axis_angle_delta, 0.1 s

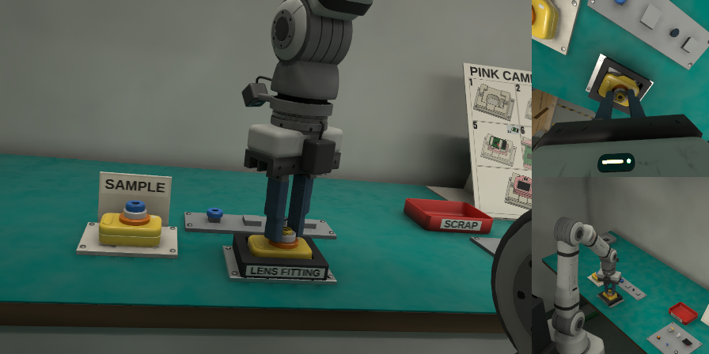R 401 28 51, -1 0 -100, 27 -96 0, 26. Camera -88 339 262, 84 -48 -25, -46 -88 12

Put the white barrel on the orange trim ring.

position: 0.0 0.0 0.0; gripper: 4.1
